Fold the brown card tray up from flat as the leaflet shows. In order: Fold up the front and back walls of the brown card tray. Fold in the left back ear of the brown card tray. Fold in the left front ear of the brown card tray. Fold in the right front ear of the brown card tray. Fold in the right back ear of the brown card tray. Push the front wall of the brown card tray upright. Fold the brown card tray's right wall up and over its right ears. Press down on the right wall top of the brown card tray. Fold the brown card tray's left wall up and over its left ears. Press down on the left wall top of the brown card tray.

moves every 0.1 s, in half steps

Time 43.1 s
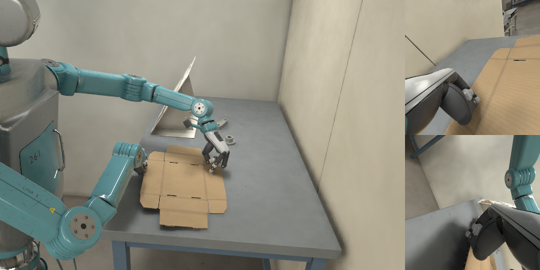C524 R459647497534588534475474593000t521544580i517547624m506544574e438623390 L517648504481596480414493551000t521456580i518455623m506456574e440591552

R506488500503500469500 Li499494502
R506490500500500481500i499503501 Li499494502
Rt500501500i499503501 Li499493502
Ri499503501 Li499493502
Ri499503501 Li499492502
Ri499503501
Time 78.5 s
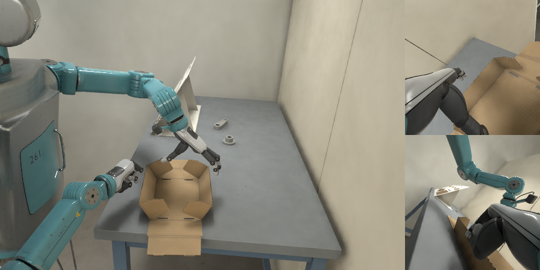C524 R457636464534574558537433564000t521544580i518548624m506543575e407635355 L497628471486599502402486511096t515536606i521371607m504370609e450583540

R503514499 L500518500499500504500
R505526498 L503534499500500506500
R509528499 L501542498
R515522501 L494544500501500503500e498514499
R525510502 L481528500
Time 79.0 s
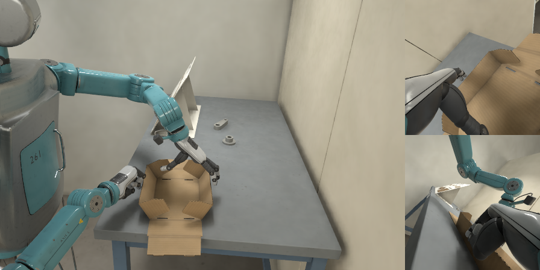C524 R460642463534574558537433564000t521544580i518548624m506543575e406635355 L496637471482598502402482510096t515536606i521370607m504370609e449587539

R533500501 L470510500
R533492501 L467500499
R530492500 L467498499
R528494499 L470498500
R525496501 L474500501500500500500
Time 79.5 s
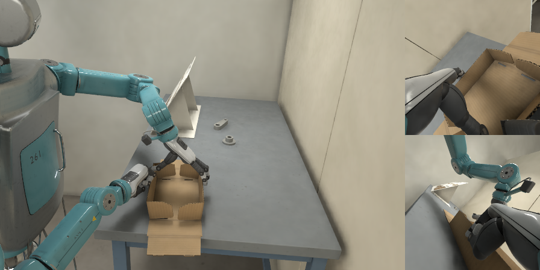C524 R467640464534574558537433564000t521544580i518547624m506543574e413633355 L488637471483599502402483510096t515536606i521369606m504370609e448588542

R517498500i499501500 L481508500500500489500
L490516499497500480500i500502501
L494518500497496478500i500503502
L496514501499492480500t500497503m500503502
R500500500i499503501 L498510499499490485500t500498502i500504503m500501500
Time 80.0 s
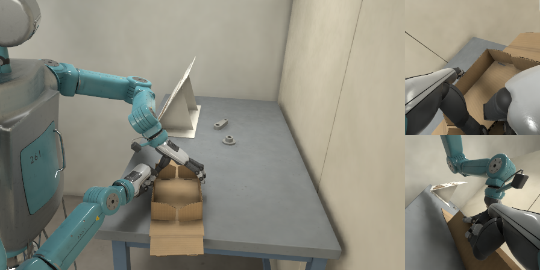C524 R468639464534574558537433564000t521544580i518545624m506543575e415632355 L487640471499600500400499507096t515537606i521368605m504371609e445591544

R498500499 L503508499500488487500t500491507i500508506m500504502
R497500501i499503501 L506510500501486492500t501495504i500505504m500501500
R494500500i499503501 L508510501499486496500t503496503i499503502
R484498498i500501500 L508512501499488496500t505496504
R476498491 Li498502501
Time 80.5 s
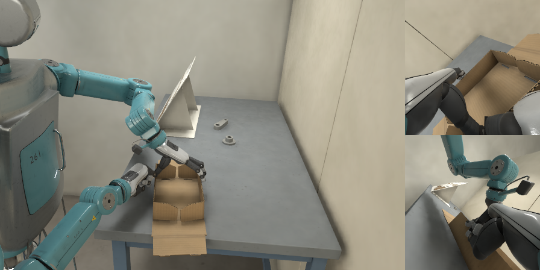C524 R466639463534574558537433564000t521544580i517548624m506543575e413633355 L487639470502600499400502497096t513536606i522370607m504372609e446593542

R478496460497502501500
R486492425496506505500i500499500
R496486405495510509500i500498500
R504482406492514512500i500499500 Lt504496503m500501501
R516476421488520517500i500501500
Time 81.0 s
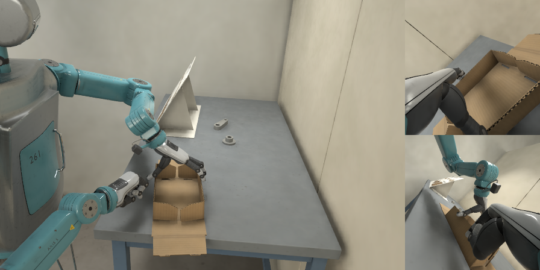C524 R463636443533579551547439564000t521544580i517547624m506543575e406626340 L487639470502600499400502497096t514536607i521370607m504372609e446593542

R527472437484524520500e514466473 L504512501501498496500
R539468450484524520500
R547468457484526520500
R550474461484526522500i500502501
R552478461482526521500
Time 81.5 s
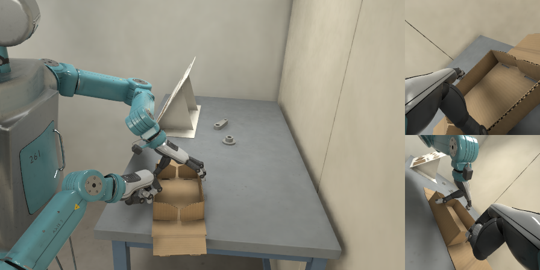C524 R474629430527591532571459558000t521544580i518546624m506543575e414619337 L487639470502600500400502497096t514536606i521370607m504372610e446592542

R554484462482526521500 Lt504496503i499501501m499502501
R554486466484526522500
R556490467484526522500
R555494471484524520500
R534498482490514511500 Li500501500
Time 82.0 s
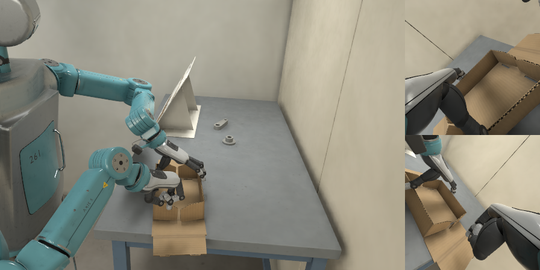C524 R487626421514598514588481544000t521544580i518548625m506543575e427613343 L487639470502600500400502497096t515536606i521370607m503372610e446592542

R513498494
R503500499
hold
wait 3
R504504499
hold
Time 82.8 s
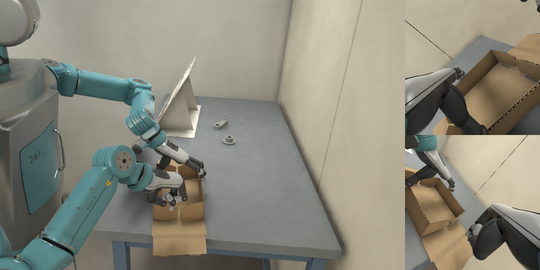C524 R487626420514598513588482544000t521544580i518548625m506543575e428613344 L487639470502600499400502497096t515536606i521370606m503372610e446592542

hold
hold
Rt500500502i499503501
Rt499498518i498517504m500501511
Rt497481538i500537504m498514534
Rt496458540i502546500m498537546
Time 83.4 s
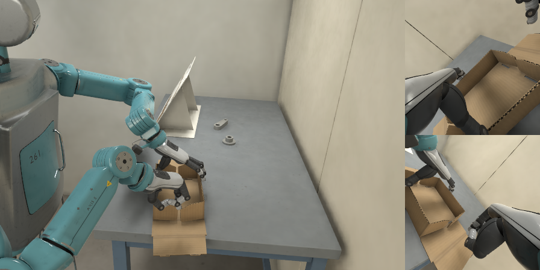C524 R487626420514598513588482544011t519535610i516575629m505549600e428613344 L487639470502600499400502497096t515536606i521370606m503372610e446592542

Rt496448523i504539496m498557536
Rt498464505i504523495m500542515
Rt499483498m500524501
Rt499493498m500512499
hold
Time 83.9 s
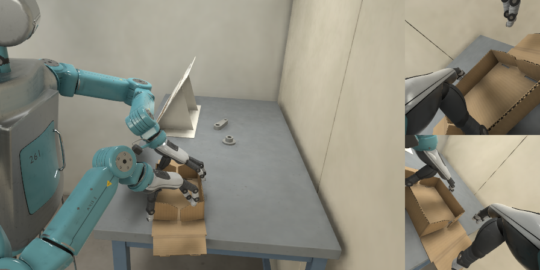C524 R487626420514598513588482544096t515489623i521602625m504604625e428613344 L487639470502600499400502497096t515536606i521370606m503372610e446592542

hold
Lt503495504
hold
hold
hold
hold
hold
hold
hold
hold
hold
hold
hold
hold
hold
hold
hold
hold
hold
hold
Lt502496503m500502501
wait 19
R509504480506504506500t500510501i500496500m500495500
R518510462515506512500t500515501i500491500m500489500
